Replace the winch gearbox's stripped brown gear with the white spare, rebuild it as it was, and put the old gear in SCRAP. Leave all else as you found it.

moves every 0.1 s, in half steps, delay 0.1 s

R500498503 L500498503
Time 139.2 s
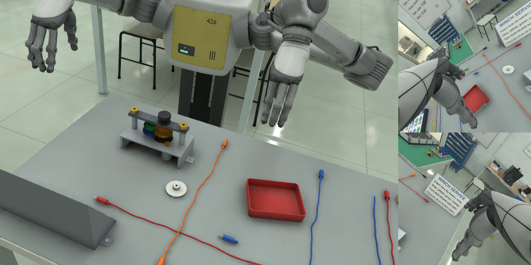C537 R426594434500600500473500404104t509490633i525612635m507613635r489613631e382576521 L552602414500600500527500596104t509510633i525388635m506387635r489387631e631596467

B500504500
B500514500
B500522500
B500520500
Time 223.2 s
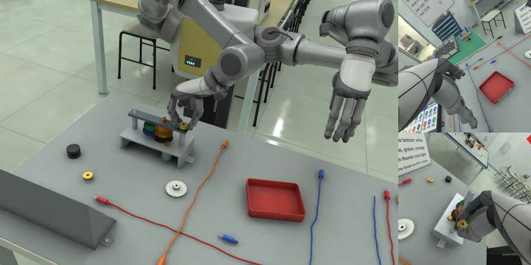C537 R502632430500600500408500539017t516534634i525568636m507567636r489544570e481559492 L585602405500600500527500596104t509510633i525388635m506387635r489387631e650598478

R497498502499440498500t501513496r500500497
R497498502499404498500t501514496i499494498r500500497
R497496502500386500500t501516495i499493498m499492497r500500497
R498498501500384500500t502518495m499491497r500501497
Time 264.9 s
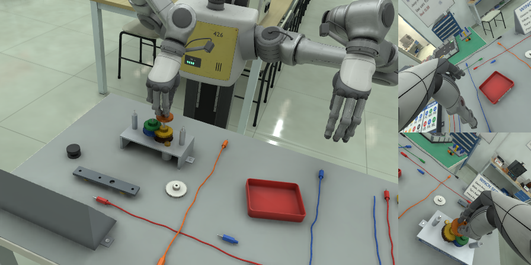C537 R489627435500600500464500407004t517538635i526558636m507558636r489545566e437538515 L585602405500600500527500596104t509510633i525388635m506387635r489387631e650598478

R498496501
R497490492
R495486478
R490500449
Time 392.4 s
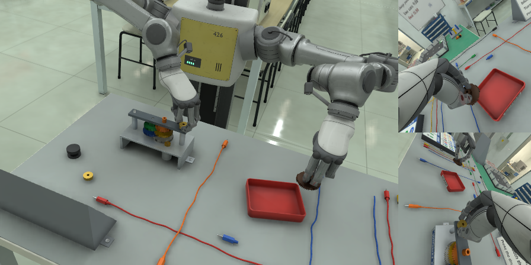C537 R502632430500600501552501414016t516535634i526567635m507566635r489545561e418562504 L578631388500600500537500593009t516464634i526437636m507439636r489454563e647601475

R501498502498612501500t501516495e581462479
R501498502498614501500t501516495
R501498502498616501500t501516495e617468474
R500498500500616503500t501516495
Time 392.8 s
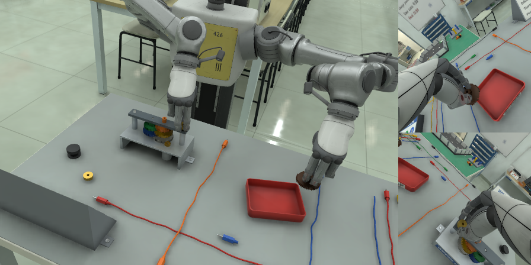C537 R502632430501600500475501403016t516535634i526567635m507566635r489547560e432553501 L578631388500600500537500593009t516464634i526437636m507439636r489454563e647601475

R500498500500618503500t501517495e631488472
R498498501501618504500t501517495
R498498501501616504500t501517495e628512475
R498498501501616502500t502518494
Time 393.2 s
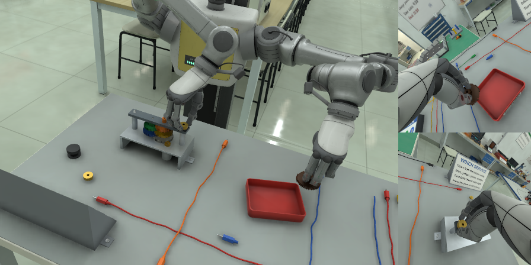C537 R502632430501600500411501454016t516534635i526567635m507566635r489547560e456550497 L578631388500600500537500593009t516464634i526437636m507439636r489454563e647601475

R500498503501616502500t502518494e607540474
R498498501501614502500t502518494
R500498503501582502500t502518494
R500498503501538502500t501518494
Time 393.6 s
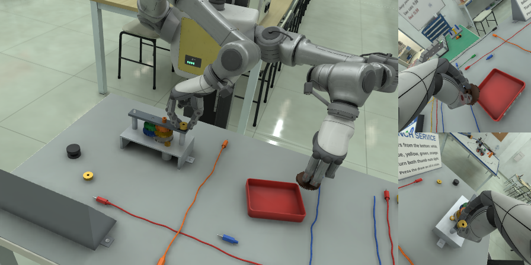C537 R502632430500600499405501532016t516534634i526566635m507566635r489547560e476556493 L578631388500600500537500593009t516464634i526437636m507439636r489454563e647601475

Rt501517495
Rt501517495
Rt501516495i499494498m499493497
Rt500507498i499497499m500497499
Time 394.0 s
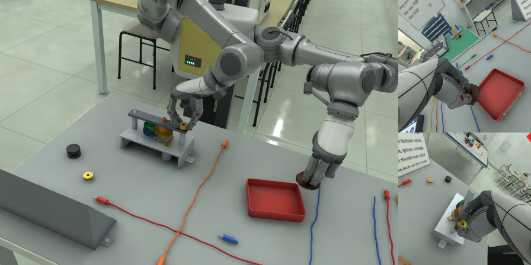C537 R502632430500600499408500540016t516534634i526567635m507566635r489547560e479559491 L578631388500600500537500593009t516464634i526437636m507439636r489454563e647601475

R498496504502496499500t500499500i500501500m501500500
R498496504502480499500m501501500e501494504
R500496503503460500500m500501500
R500496503501432502500t500500499i500501500m500501500
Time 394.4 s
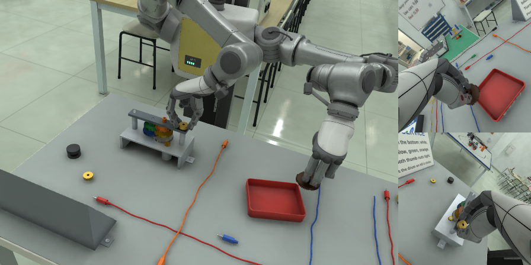C537 R502632430500600499405500531019t515532635i526568635m507567636r489547560e479558492 L578631388500600500537500593009t516464634i526437636m507439636r489454563e647601475

R500496503500408500500t500499500i500502500m500502500
R498498504499394498500t499496500i500504500m500504499e430456528
R497498505500392500500t499496500i500502500
R499498506500390500500m500502500
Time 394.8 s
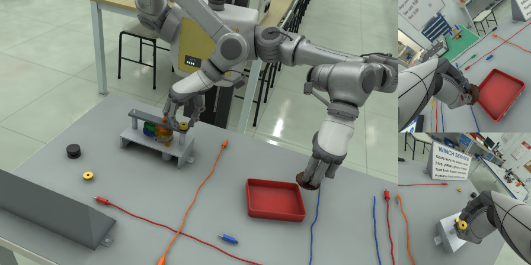C537 R502632429500600500406500466025t515529634i526571635m507571635r489547560e469550497 L578631388500600500537500593009t516464634i526437636m507439636r489454563e647601475

R500498503502390499500t500499500m500501500r500498504
R498498504500390497500i500501500r500497507e385506520
R498500504500392497500t500501500r500497507
R498500504500390497500r500499506e386530517
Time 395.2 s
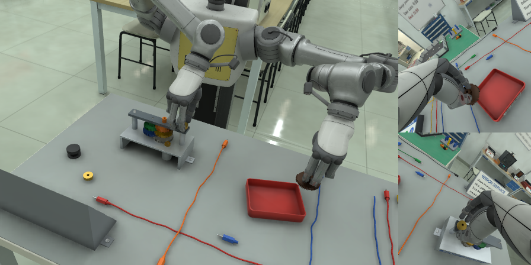C537 R502632430499600500457500409028t515528634i526571635m507572635r489544565e448547501 L578631388500600500537500593009t516464634i526437636m507439636r489454563e647601475

R497500502500390497500r500500504
R496498501500394497500i500501500r500500503
R496498501500398497500e432540508
R497498500500404497500
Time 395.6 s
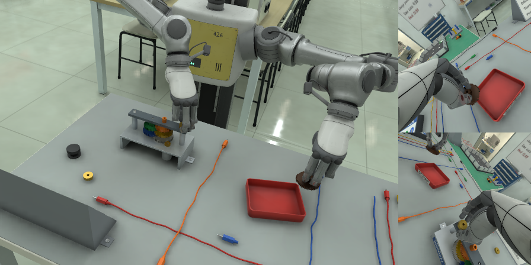C537 R502632430499600501533501406028t515528634i526572635m507572635r489544571e426554505 L578631388500600500537500593009t516464634i526437636m507439636r489454563e647601475

R499498498499408498500e450574479
R499498498500410497500e444626455
R494500499502404499500e461652441
R494500499503396498500
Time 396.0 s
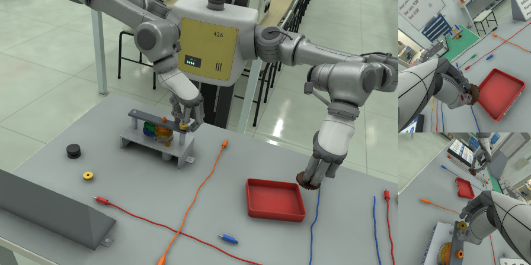C537 R502632430499600499585501447028t515529634i526573635m507572635r489544571e415568501 L578631388500600500537500593009t516464634i526437636m507439636r489454563e647601475

R498500501503392498500
R501500504503390500500
R501500504503390500500e596554434
R501500504503396500500
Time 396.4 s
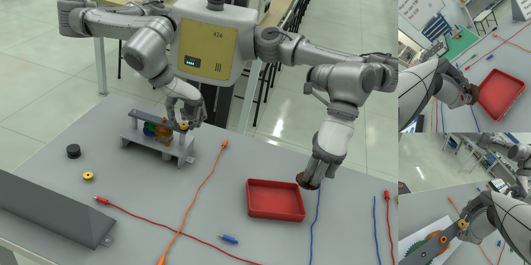C537 R502632429499600498598501521028t515529634i526573635m507572635r489544571e420590489 L578631388500600500537500593009t516464634i526437636m507439636r489454563e647601475

R501500504503434500500
R499500506504474502500
hold
hold
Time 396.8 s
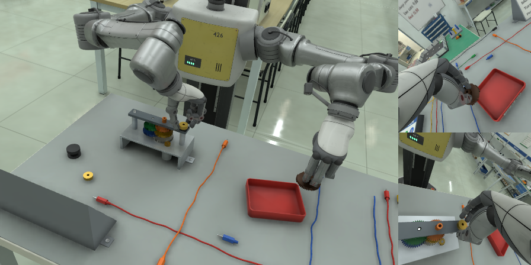C537 R502632430500600500582500557028t515529634i526573635m507572635r489544571e433594482 L578631388500600500537500593009t516464634i526437636m507439636r489454563e647601475

R500500503500500500500t500502500m500499500
Rt501505500i500497500m500496500
Rt501505500m500496500
Rt501504500i500496500m500496500
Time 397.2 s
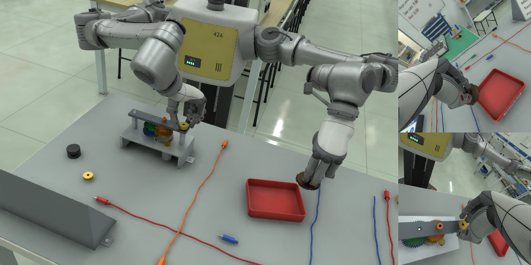C537 R502632430500600500582500557023t515531634i526571635m507570635r489544571e434594482 L578631388500600500537500593009t516464634i526437636m507439636r489454563e647601475

Rt500499500i500496500m500496500
Rm500495500
Ri500496501m500501500
Ri500496501
Ri500495500
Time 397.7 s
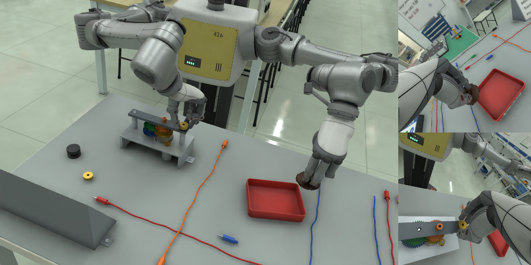C537 R502632430500600500582500557020t515531634i526567635m507567636r489544571e434594482 L578631388500600500537500593009t516464634i526437636m507439636r489454563e647601475

Rt500505499i499498499m500497499
Rt501509498i499496498m500494499r500500498
Rt501509498r500500497
R498498501500508500500t500508498i499495498r500500497e500496500
R498498501500546500500t501510498i499494498m499495498r500500497e456488522
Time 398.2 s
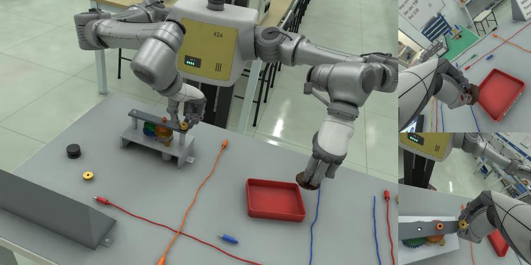C537 R502632430500600500582500557017t516533634i526565636m507567636r489544569e434594482 L578631388500600500537500593009t516464634i526437636m507439636r489454563e647601475

R497498502498588501500t501511497m499494498r500500497
R495498504499612498500t501513496i498492497m499494497r500500497e405464555
R498498504499616498500t501514496i498491497m500493497r500501497
R498498504499610498500t501515496i498490497r500501497
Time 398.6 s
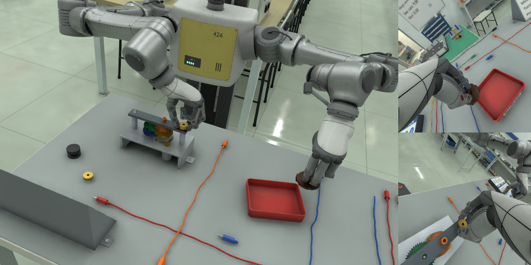C537 R502632430499600500600501498015t516534634i526566635m506566635r489544565e420589489 L578631388500600500537500593009t516464634i526437636m507439636r489454563e647601475

R500498503498604497500t501515496r500501497e478404556
R500498503498598497500t500515495m500493497
R499496506499594498500t501516495r500501498
R499498506499596498500t500515495
